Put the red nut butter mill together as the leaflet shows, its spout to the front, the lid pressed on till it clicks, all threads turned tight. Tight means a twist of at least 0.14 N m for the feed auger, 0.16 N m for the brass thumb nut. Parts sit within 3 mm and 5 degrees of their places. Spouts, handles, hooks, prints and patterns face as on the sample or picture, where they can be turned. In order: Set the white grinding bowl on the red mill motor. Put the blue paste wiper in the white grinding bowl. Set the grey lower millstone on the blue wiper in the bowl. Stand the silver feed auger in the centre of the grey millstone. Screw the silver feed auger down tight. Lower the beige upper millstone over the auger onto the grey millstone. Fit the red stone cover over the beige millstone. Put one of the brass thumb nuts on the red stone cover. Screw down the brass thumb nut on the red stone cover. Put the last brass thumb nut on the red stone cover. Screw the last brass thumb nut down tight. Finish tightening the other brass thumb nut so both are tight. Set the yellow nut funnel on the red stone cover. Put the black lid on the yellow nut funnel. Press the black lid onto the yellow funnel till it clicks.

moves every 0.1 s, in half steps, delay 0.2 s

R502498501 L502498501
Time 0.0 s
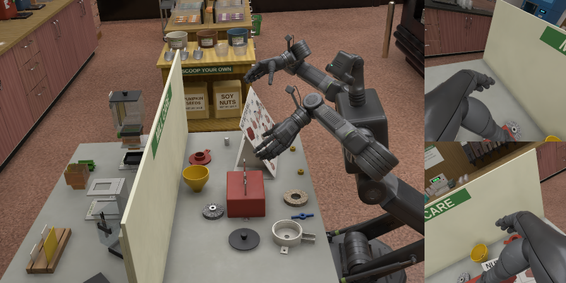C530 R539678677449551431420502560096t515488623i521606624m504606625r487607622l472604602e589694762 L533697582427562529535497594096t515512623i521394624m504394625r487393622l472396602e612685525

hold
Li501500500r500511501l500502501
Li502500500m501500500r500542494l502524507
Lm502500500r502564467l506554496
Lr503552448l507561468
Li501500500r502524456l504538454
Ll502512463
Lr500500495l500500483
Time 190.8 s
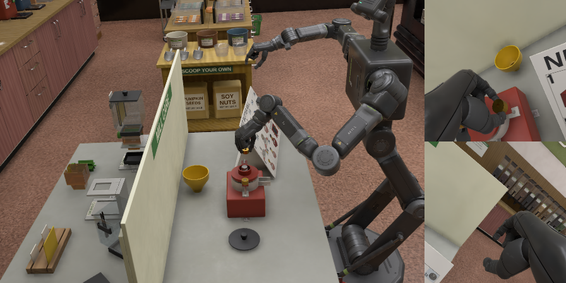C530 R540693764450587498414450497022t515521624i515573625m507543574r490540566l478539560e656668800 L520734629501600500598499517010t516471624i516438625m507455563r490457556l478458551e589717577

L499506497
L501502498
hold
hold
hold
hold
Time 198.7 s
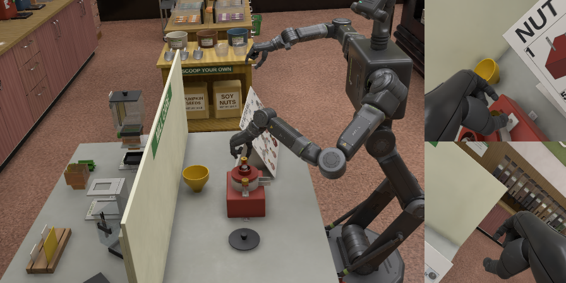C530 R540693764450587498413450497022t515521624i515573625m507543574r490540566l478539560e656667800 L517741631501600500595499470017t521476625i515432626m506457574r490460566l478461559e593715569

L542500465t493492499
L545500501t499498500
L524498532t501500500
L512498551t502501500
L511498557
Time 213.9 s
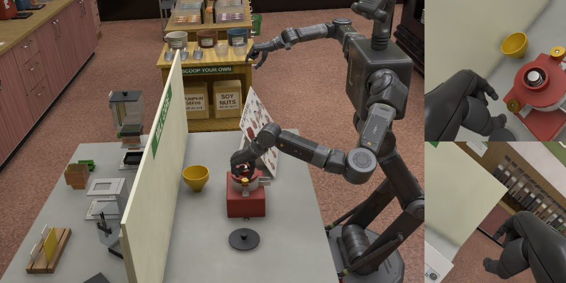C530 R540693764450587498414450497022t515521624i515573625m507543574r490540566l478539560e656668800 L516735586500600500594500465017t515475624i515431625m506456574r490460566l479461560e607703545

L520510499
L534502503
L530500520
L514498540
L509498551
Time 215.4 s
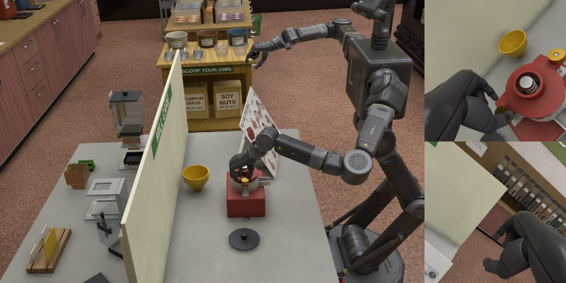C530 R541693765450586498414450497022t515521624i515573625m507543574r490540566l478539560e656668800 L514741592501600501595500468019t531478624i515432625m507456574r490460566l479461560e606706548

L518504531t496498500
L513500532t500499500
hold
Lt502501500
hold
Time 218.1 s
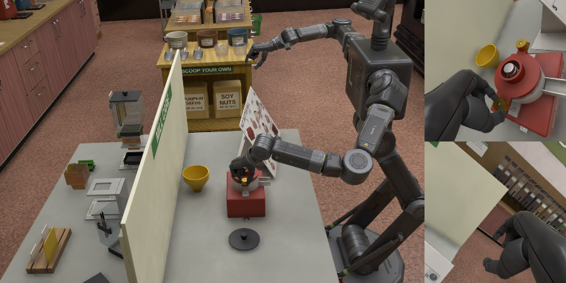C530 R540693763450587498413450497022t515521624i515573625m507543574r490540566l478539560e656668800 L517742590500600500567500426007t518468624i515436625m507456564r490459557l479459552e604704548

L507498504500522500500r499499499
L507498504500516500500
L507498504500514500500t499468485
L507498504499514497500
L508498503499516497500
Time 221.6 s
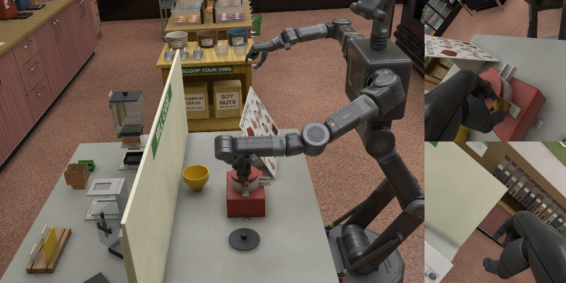C530 R540693764450587498413450497022t515521624i515573625m507543574r490540566l478539560e657668800 L517742592499600501442500419007t517468624i515436625m507455563r490457556l478458551e575690576

hold
L504498498500500500500
hold
hold
hold
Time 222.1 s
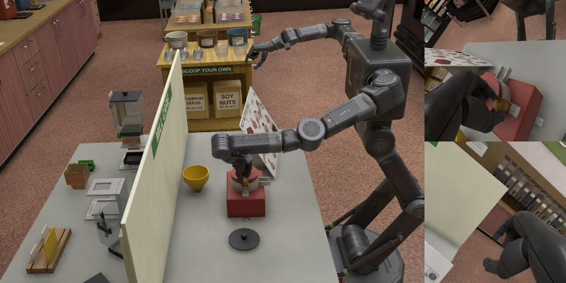C530 R540693764450587498413450497022t515521624i515573625m507543574r490540566l478539560e657668800 L516742592499600501437500422007t518468624i515436625m507455563r490457556l478458551e574689578

L505498496
L503498499500500500500
Lt493469486i506534483
Li506535482
hold
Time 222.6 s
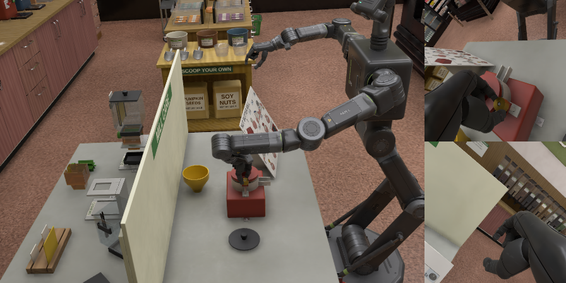C530 R540693764450587498413450497022t515521624i515573625m507543574r490540566l478539560e656668800 L516742592499600501438500421007t518468624i515436625m507455563r490457556l478458551e574689578

Lt496478491i504525489
Lt498493498i501508498
Lt500501500i500499500
Lt499501500i500498500
Lt499501500i500498500
Lt499501500i500498500
Lt498507500i500495500m500501502r500501502l500501501
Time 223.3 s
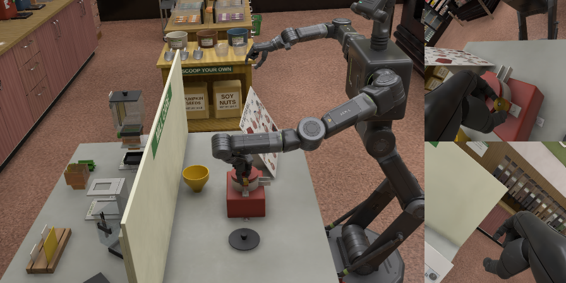C530 R540693764450587498413450497022t515521624i515573625m507543574r490540566l478539560e656668800 L516742592499600501438500422011t518470624i515434625m507455563r490457556l478458551e574689578

Lt497508500i500495500m500501506r500502503l501502503
Lt498505500i500497500r500503504l501502505
Li500500501m499500506r500501506
Li500501500m499500506r500500504
Lt499499500i500501500r500500504l500500502
Lm500500502
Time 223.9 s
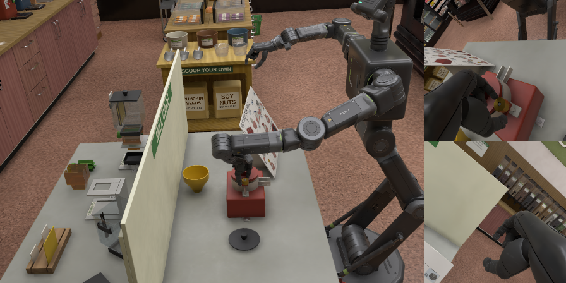C530 R540693764450587498413450497022t515521624i515573625m507543574r490540566l478539560e656668800 L516742592499600501437500422020t516477624i515429625m507456569r490460561l479461555e574689578

Lt499500500m500500502r500500502l500500502
Lr500500502
Lt500501500i500499500l500500502
L502494497t500503500i500497500
L505488496500502500500t500503500l501500501
L505474496
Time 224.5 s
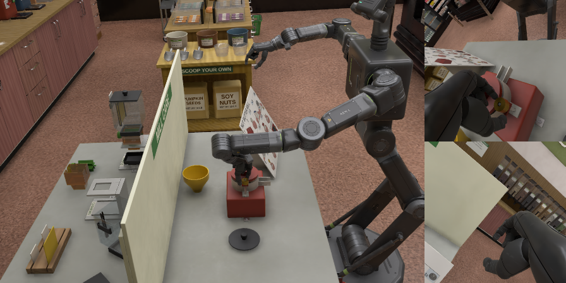C530 R540693764450587498413450497022t515521624i515573625m507543574r490540566l478539560e656668800 L516742592499600501437500422019t515477624i515429625m506457574r490460566l478461559e574689578

L504458498
L502452497
L501456498
L501470498
L503486499
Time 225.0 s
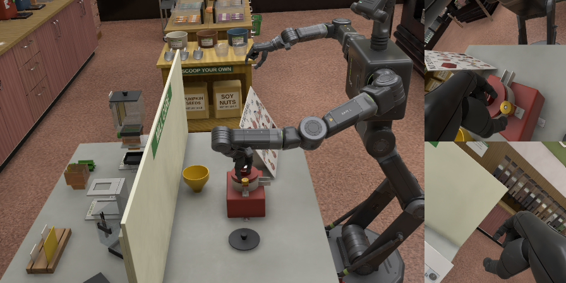C530 R540693764450587498413450497022t515521624i515573625m507543574r490540566l478539560e656668800 L517733592499600501437500423023t515480624i515426625m506457574r490460566l479461560e574686576

hold
hold
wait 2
Lt500505501i501494501m500500505
Lt500515502i502485502m499493525
Lt500525501i505476501m498469545
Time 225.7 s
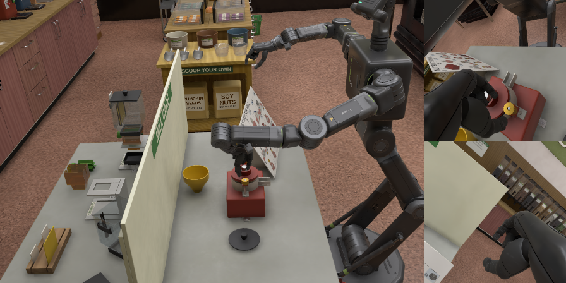C530 R540693764450587498413450497022t515521624i515573625m507543574r490540566l478539560e656668800 L517731592499600501437500423023t515480624i515426625m506457575r490460566l479461560e574686575

Lt500526498i507475498m499444543
Lt500518497m501444525
Li504492498m502468505
Lm502486499
hold
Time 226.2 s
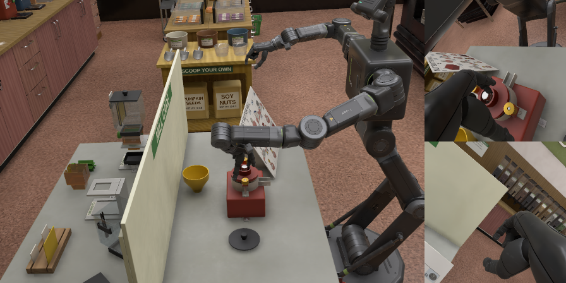C530 R540693764450587498413450497022t515521624i515573625m507543574r490540566l478539560e656668800 L517731592499600501437500423096t515510624i523396625m505401626r490460566l479461560e574686575

L501498498500498500500t500498501i500504501m500504500
L498498503500494500500t500492501i500509500m500512500
L492498509501488498500t500489501i500511500m500513500
L485498516504478498500t500487501i500508499m500513500
L476498522505468496500i500509499m500512500
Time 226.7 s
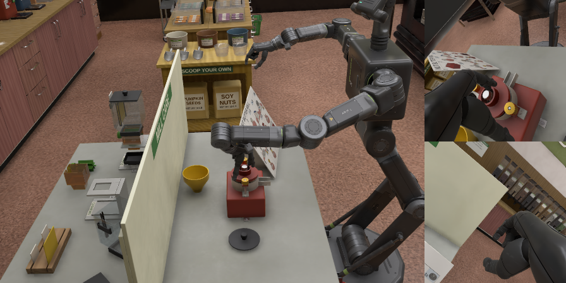C530 R540693764450587498413450497022t515521624i515573625m507543574r490540566l478539560e656668800 L516731593499600501440500420086t515506624i523405626m506405625r490460566l479461560e574686576

L467498529507456497500i500512500m500512500
L462496537509448497500t500497498i500513500m500512500
L461498539509444497500t500493499i500513500m500512500
L458498539510442499500t500490500i500512500m500512500
L458498539510440499500t500489500i500510500m500505500
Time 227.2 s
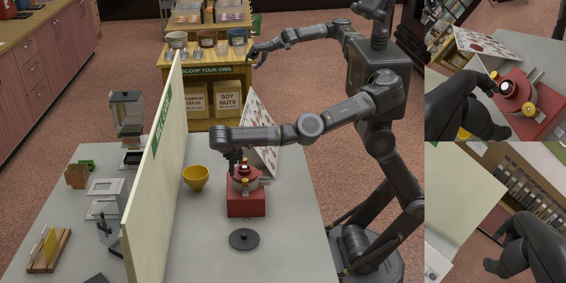C530 R540693764450587498413450497022t515521624i515573625m507543574r490540566l478539560e656668800 L507731602502600508475508403056t515494624i523422625m506424625r490460566l479461560e572686580

L459500540512440500500t500489500i500505500m500505500
L459502540511442502500t500489500i500503500m500502500e523540479
L459504540509442504500t500499500i500501500m500501500
L459512540509442504500t501491498i500506499m500506498r500500498l500500499
L461524542511440505500t500497500i500501500m500501500r500500499l500501500
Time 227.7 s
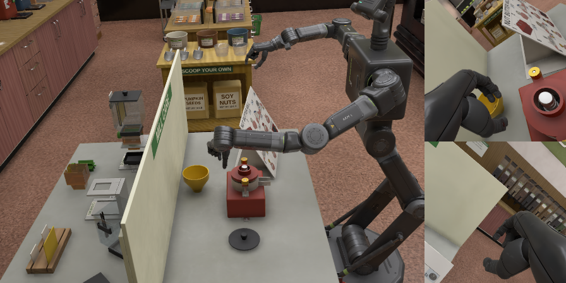C530 R540693764450587498414450497022t515521624i515573625m507543574r490540566l478539560e656667800 L496732613496599515526516405032t515479625i523432625m506432625r490460566l479461560e577695576

L460536543510440507500t500494499i500502500m500502500l500501500
L461544542509442508500t501485497i499506499m500505499r500500498l500500498
L464550541507446507500t500498500i500499500m500499500r500500501l500499500
L470552535507452507500t500503501i500497501m500497501
L476546530505464508500
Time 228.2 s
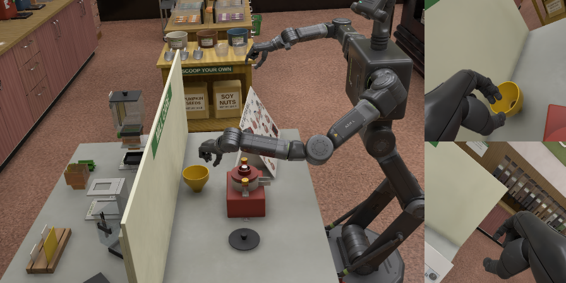C530 R540693764450587498413450497022t515521624i515573625m507543574r490540566l478539560e656667800 L485741623483597518568525431015t516467622i523438624m506437624r490460564l479461558e582707577

L484540521503474507500l500500501
L492526509499486504500
L498518503499492502500
L501506498
hold
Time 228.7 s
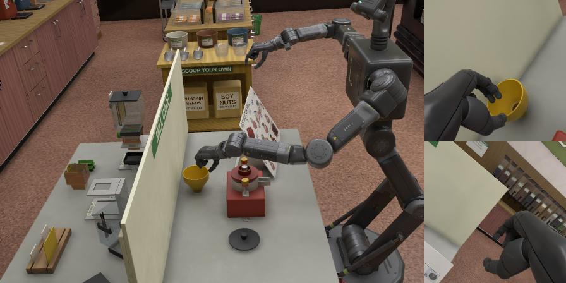C530 R540693764450587498413450497022t515521624i515573625m507543574r490540566l478539560e656667800 L480750628476596516580529447027t515474624i523433626m506432625r490460566l478461560e584712581

hold
L501500498
L501506498
L499516497
L499528497502500501500
L499538497
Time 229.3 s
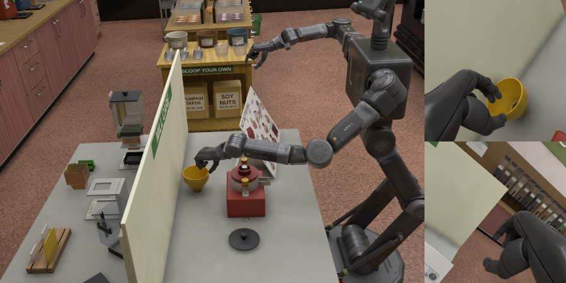C530 R540693764450587498413450497022t515521624i515573625m507543574r490540566l478539560e656667800 L480751628476596516580529448027t515474624i523433626m506432625r490460566l478461560e584713582

L502542497
L502536497
L501526498
L501516498
hold
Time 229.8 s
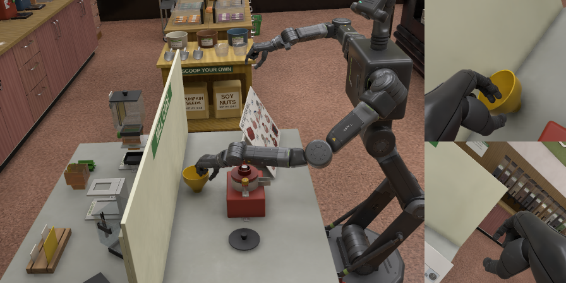C530 R540693764450587498413450497022t515521624i515573625m507543574r490540566l478539560e656667800 L480760628475596516580529448027t515474624i523433626m506432625r490460566l478461560e584715585

hold
hold
hold
Lt500497500i500505500m500503500
Lt500495500i500507500m500505500
L501498498i500507499m500505500
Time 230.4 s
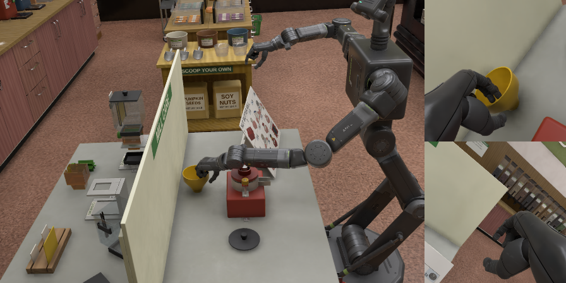C530 R540693764450587498413450497022t515521624i515573625m507543574r490540566l478539560e656667800 L480763628475596516580530448027t515474624i523433626m506432625r490460566l478461560e584715586

Lt500496500i500507499m500505500
Lt500496500i500506500m500505500
Lm500506500
Lt500496500i500505500m500506500
Lt499496500i500506500m500506500
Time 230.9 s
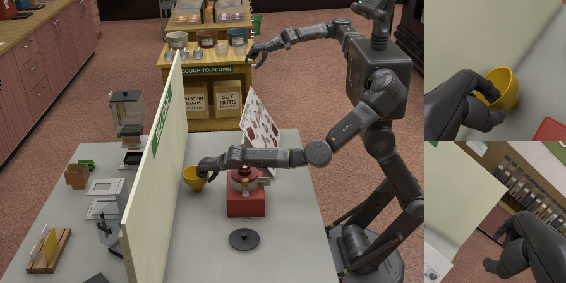C530 R540693764450587498413450497022t515521624i515573625m507543574r490540566l478539560e656667800 L480763628475596516580530448011t515468624i523443626m506440626r490460566l478461560e584715586

Lt499496500m500506500
Lt500496500
Lt500497499i500504499m500502499
Lt501489496i499507497m499504497r500500498l501500498
Lt502482493i497510496m499508495r500500497
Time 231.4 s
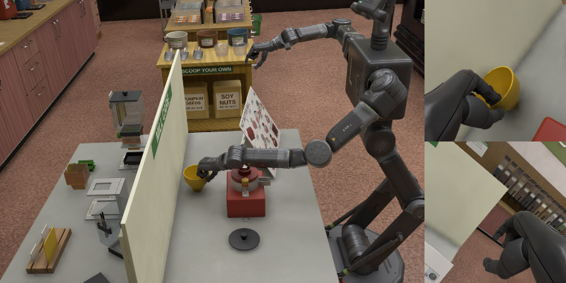C530 R540693764450587498413450497022t515521624i515573625m507543574r490540566l478539560e656667800 L480763628475596516580529448002t515464625i524448626m507447626r490460566l478461560e584715586

Lt503479492i497509496m499509495l501500497
Li497509496r500500497
L501492498i497510496m499509495r500500497l501500498
L501484498r500500497l501500498
L502470497r500500497l500500498
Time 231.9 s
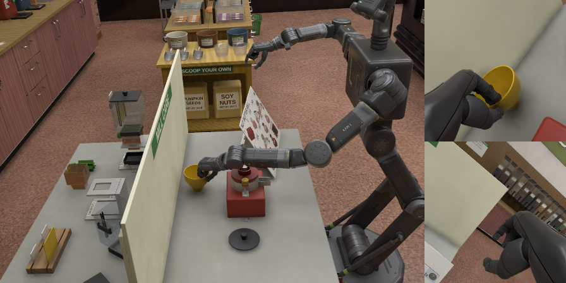C530 R540693764450587498413450497022t515521624i515573625m507543574r490540566l478539560e656667800 L480762628475596516580529448000t515462624i523450625m506448625r490460562l479461556e584715586

L502460497
L502458497r500499497l500500498
L503468499
L503482499r500499498l500499498
hold
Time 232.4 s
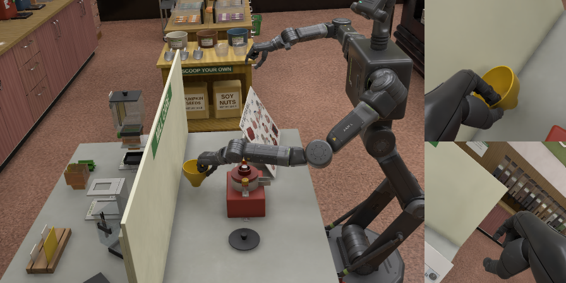C530 R540693764450587498413450497022t515521624i515573625m507543574r490540566l478539560e656667800 L480755628475596516580529448000t514462624i523450626m506448625r490459559l479460554e584714584

Lr499499498l500499499
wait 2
L505488496r500498499l500499499e502496487
L510476492
L518454488
L526438486501500498500
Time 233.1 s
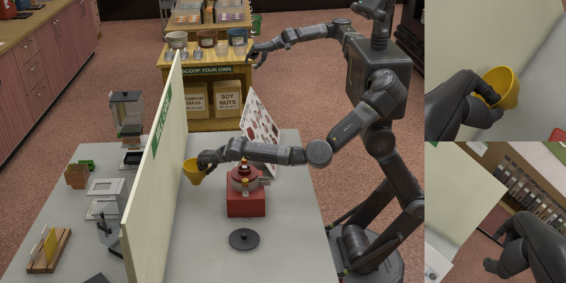C530 R540693764450587498413450497022t515521624i515573625m507543574r490540566l478539560e656668800 L480754628475596516580529448000t514462624i523450626m506448625r490458556l478459552e584713582

L533418483
L537404479499500497500
L541394477
L545392474499500497500
L552400472
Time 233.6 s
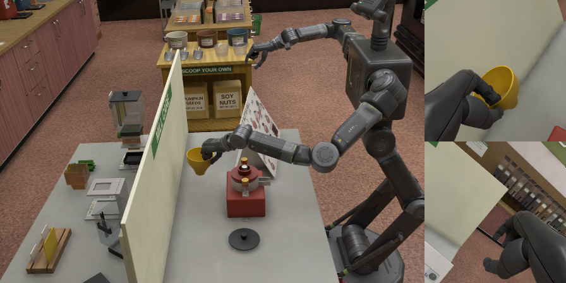C530 R540693764450587498414450497022t515521624i515573625m507543574r490540566l478539560e656668800 L486737625476596516580529448000t514462624i523450626m506448625r490457556l478458551e587710572

L557416468501500496500
L568436461
L582456455502500494500
L593476448
L597490446500502493500
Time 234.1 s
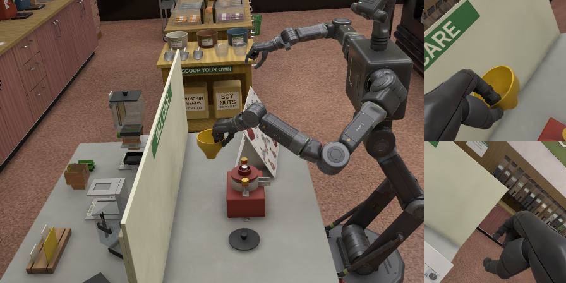C530 R540693764450587498413450497022t515521624i515573625m507543574r490540566l478539560e656668800 L500714617478596515581527448000t514462624i523450626m506448625r490457556l478458551e591704560

L595502449e580482428
L584510455499502494500
L566514464501500496500
L545516474
L523516486
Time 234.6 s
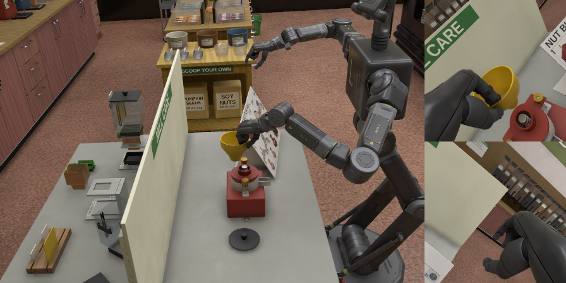C530 R540693763450586498414450497022t515521624i515573625m507543574r490540566l478539560e656667800 L523712605482597515582523448000t514462624i523450626m506448625r490457556l478458551e609701542

L509514494
hold
hold
L501500498
hold
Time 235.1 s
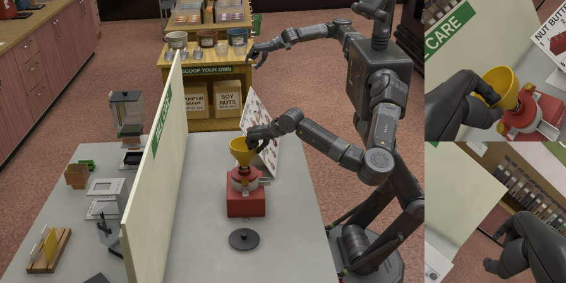C530 R540693764450587498414450497022t515521624i515573625m507543574r490540566l478539560e656668800 L529716602483597515582523448000t514462624i523450626m506448625r490457556l478458551e617699538

hold
L497504501498502499500
L496510502
L496508502499500497500
hold
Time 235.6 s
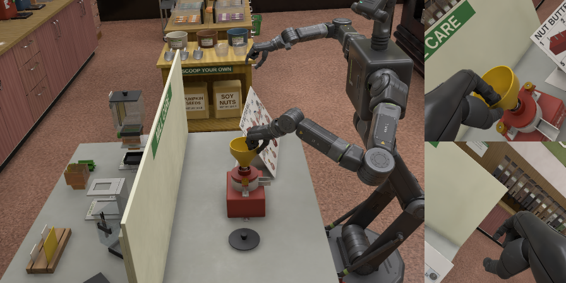C530 R540693764450587498414450497022t515521624i515573625m507543574r490540566l478539560e656668800 L529716602483597515582522447000t514462624i523450626m506448625r490457556l478458551e617699538

L500498500i498510496m499508496
hold
hold
L492496505494500491500
L483492511488498482500
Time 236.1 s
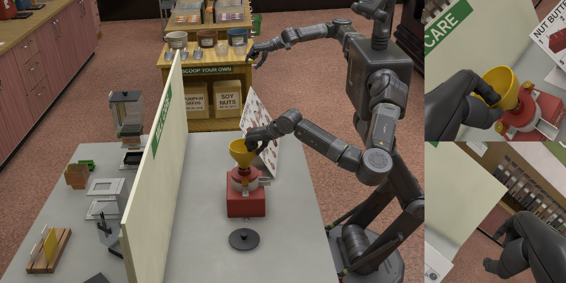C530 R540693764450587498414450497022t515521624i515573625m507543574r490540566l478539560e656668800 L529717602485598515582521447000t514462624i523450626m505448625r490457556l478458551e616700539

L479490515485498479500
L480494513485500479500
L487500508491500485500
L496504502
L501506498
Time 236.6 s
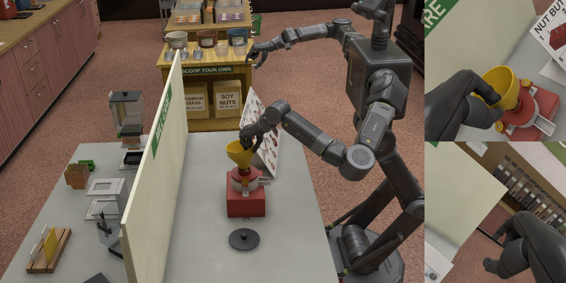C530 R540693764450587498413450497022t515521624i515573625m507543574r490540566l478539560e656668800 L525716604500600505584503447000t514462624i523450626m505448625r490457556l478458551e604699545

L499502497
L494500501
L492500505
L499502502501500506500
L508504495505500510500
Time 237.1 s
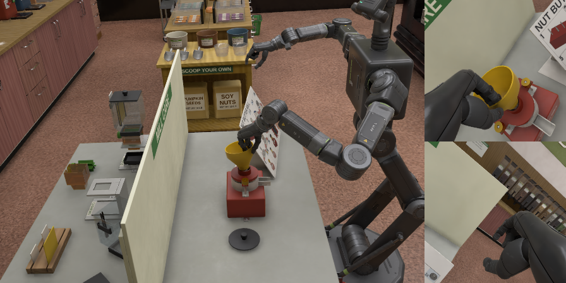C530 R540693763450587498414450497022t515521624i515573625m507543574r490540566l478539560e656668800 L525718605501600504585501447000t514463624i523450626m505448625r490457556l478458551e602699547

L514508490509500515500
L518510488511500517500
L518512488511500517500
L517512489511502517500
L513512492508502513500
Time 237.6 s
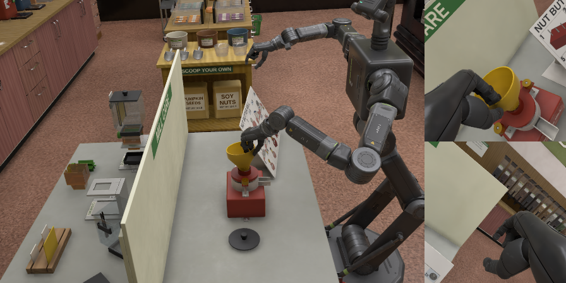C530 R540693764450587498414450497022t515521624i515573625m507543574r490540566l478539560e656668800 L526720604491599510584513447000t514463624i523450626m505448625r490457556l478458551e609701543

L510512495505500508500
hold
hold
hold
hold
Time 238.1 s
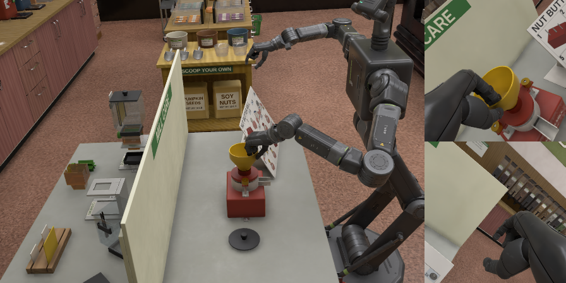C530 R540693764450587498414450497022t515521624i515573625m507543574r490540566l478539560e656668800 L529722602483598514582522448000t514462624i523450626m505448625r490457556l478458551e617702539

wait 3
L501502498
L501506498
L501508498
L500508500
L500506500
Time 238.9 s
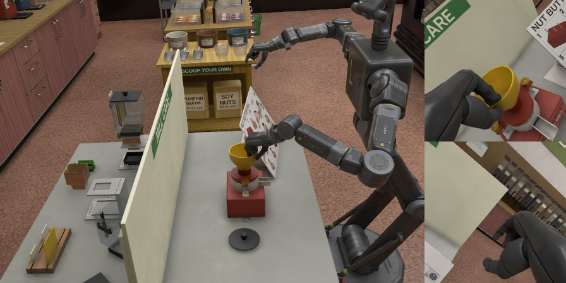C530 R540693764450587498414450497022t515521624i515573625m507543574r490540566l478539560e656668800 L529723602483598514582522448000t514462624i523450626m505448625r490457556l478458551e618702539

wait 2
L498502499t501490496i499505498m500504498
Lt500501500i500501500m500501500
Li500499500m500499500
Lt500501500i500498500m500498500
Lt500501500i500497500m500497500
Lt500502500i500497500m500497500
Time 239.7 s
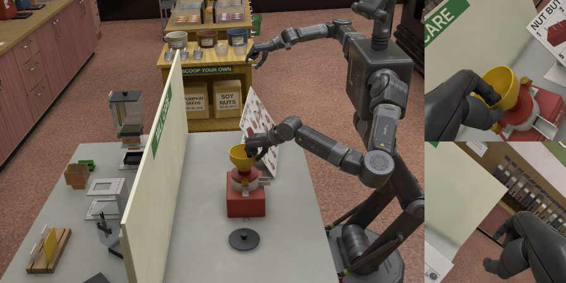C530 R541693764450587498414450497022t515521624i515573625m507543574r490540566l478539560e656668800 L529724602483597514582522448002t514465624i523449626m505447625r490457556l478458551e618702539

Lt501509500i500486501m500491500r500502504l500501503
Lt501511500i500485500m500488500
Lt501507500i500489499m501490500r500502507l501502506
Lt500502500r500500504l501501503
Lt500499500i500499500r500500504l500500503
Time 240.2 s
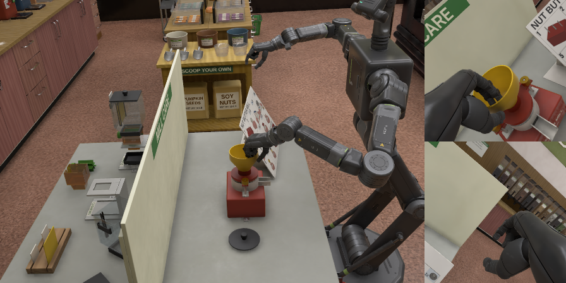C530 R540693764450587498414450497022t515521624i515573625m507543574r490540566l478539560e656668800 L528725602483598514582522448019t515472624i523437626m505438625r490458559l478459553e618702539

Lr500500502l500500502
L501496498r500500502
L501490498r500500502
L500476500l501500501
L500458500r500501501
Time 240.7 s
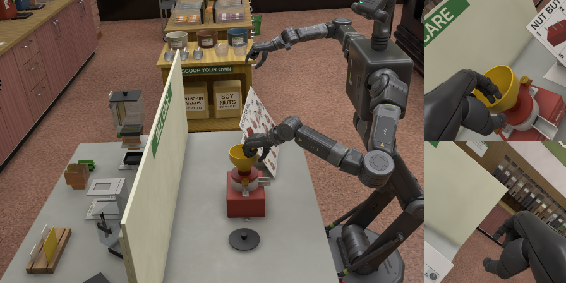C530 R540693764450587498414450497022t515521624i515573625m507543574r490540566l478539560e656668800 L529724602483598514582522448026t515474624i523433626m506433625r490459564l478460558e618702539

L500442500r500501501
L500430500l500501501
L500432500
L501450498
L501472498
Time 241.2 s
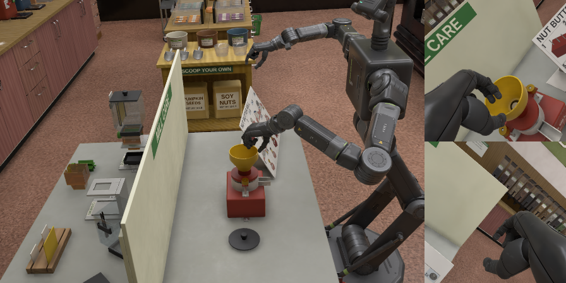C530 R540693764450587498414450497022t515521624i515573625m507543574r490540566l478539560e656668800 L529711602483597514582522448026t515474624i523433626m506433625r490460566l479461559e615699539

L501488498
hold
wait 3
L498500499
L497500501
hold
